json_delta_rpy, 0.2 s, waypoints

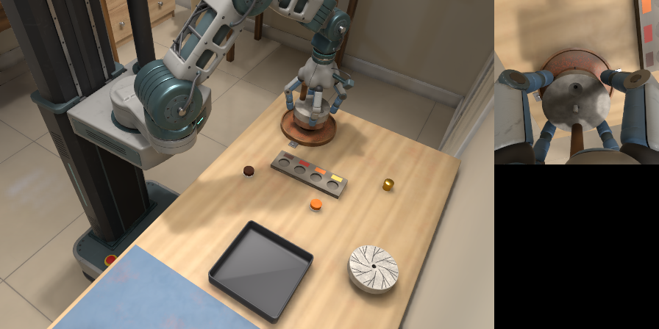R 408 325 81, 0 0 -100, -90 -44 0, 104, tips 0 -61 157, 62 0 158, 0 62 157, -64 0 158. Base. Camera 671 -549 791, -32 60 -74, 86 51 5

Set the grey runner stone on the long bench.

{"arm": {"grip": 0.62, "thumb": {"thumb_x": 0.0, "thumb_y": 0.5, "thumb_z": 0.0}, "index": {"index_x": -2.3, "index_y": 0.0, "index_z": -1.0}, "middle": {"middle_x": 0.0, "middle_y": -2.8, "middle_z": 0.0}, "ring": {"ring_x": 6.2, "ring_y": 0.0, "ring_z": 0.0}}}
